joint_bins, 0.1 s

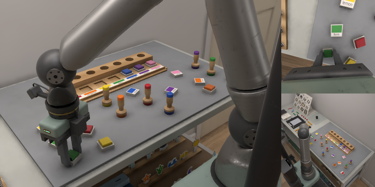R joints -35 14 22 116 -7 51 37, 291 346 889, 0 0 -100, 40 -92 0, 32. Torso joints 401. Camera -229 556 1371, 67 -54 -51, -64 -77 -1

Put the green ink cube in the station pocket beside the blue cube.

130 124 128 126 130 134 128 51 128
